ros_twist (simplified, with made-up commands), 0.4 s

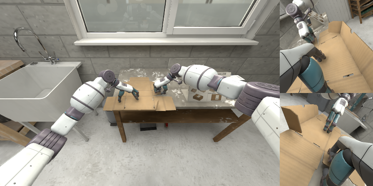R 850 -159 770, 0 4 -100, -1 100 4, 0, tips 24 30 133, 30 52 80, 8 50 80. L 767 92 791, 0 -3 -100, -21 98 -3, 119, tips 22 11 151, 30 -130 153, 6 -131 154. Base. Head 0 43. Camera 228 0 1360, 73 0 -68, 0 -100 0

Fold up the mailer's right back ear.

right_twist: {linear: {x: -0.001, y: 0.058, z: 0.055}, angular: {x: 0.09, y: 0.00, z: 0.00}}
right_gripper: {position: 0.000}
right_thumb: {thumb_x: 0.000, thumb_y: 0.000, thumb_z: 0.000}
right_index: {index_x: 0.000, index_y: 0.000, index_z: 0.000}
right_middle: {middle_x: 0.000, middle_y: 0.000, middle_z: 0.000}
left_twist: {linear: {x: 0.000, y: 0.000, z: 0.000}, angular: {x: 0.00, y: 0.00, z: 0.00}}
left_gripper: {position: 0.117}
left_thumb: {thumb_x: 0.000, thumb_y: 0.000, thumb_z: 0.000}
left_index: {index_x: 0.000, index_y: 0.000, index_z: 0.000}
left_middle: {middle_x: 0.000, middle_y: 0.000, middle_z: 0.000}
cmd_vel: {linear: {x: 0.000, y: 0.000}, angular: {z: 0.000}}
head: {pan: 0.00, tilt: 0.00}
